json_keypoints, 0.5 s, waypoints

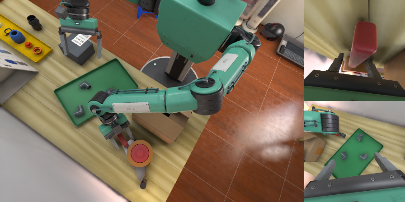R 528 -262 228, 49 29 -82, 51 -86 -1, 110. L 688 37 29, 25 67 -70, -94 35 0, 59. Base. Camera 751 117 767, -37 -11 -92, -54 83 12
{"right": {"points": [469.7, -296.6, 327.1, 495.2, -205.6, 228.8, 560.9, -317.5, 227.9]}, "left": {"points": [658.2, -43.5, 112.7, 651.0, 50.7, 28.7, 725.6, 23.2, 29.0]}, "base": [0.0, 0.0, 0.000]}

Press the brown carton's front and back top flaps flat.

{"right": {"points": [469.9, -296.6, 327.0, 495.4, -205.6, 228.7, 561.1, -317.5, 227.8]}, "left": {"points": [658.1, -42.9, 112.5, 678.6, 41.1, 28.7, 697.5, 34.1, 28.8]}, "base": [-0.1, -0.2, 0.000]}
